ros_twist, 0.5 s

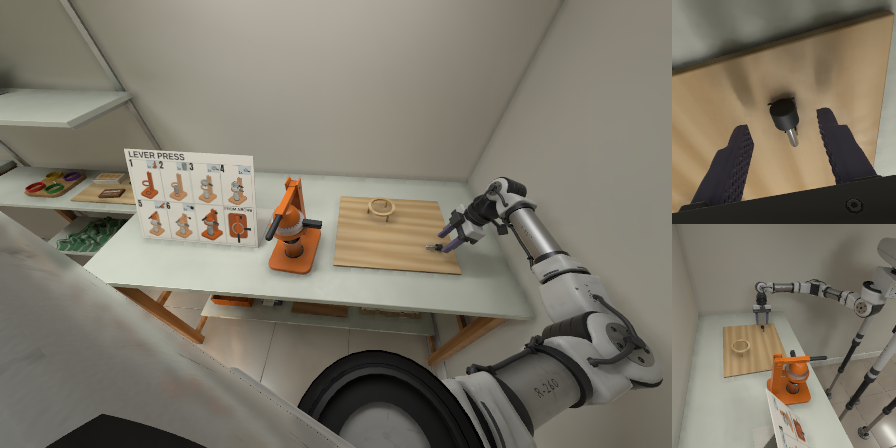R 801 -78 51, -13 32 -94, -94 -34 1, 51. Camera 241 36 621, 61 30 -73, 45 -89 0

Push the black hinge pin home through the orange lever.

twist: {linear: {x: -0.002, y: 0.003, z: -0.039}, angular: {x: 0.00, y: 0.00, z: 0.04}}
gripper: {position: 0.038}
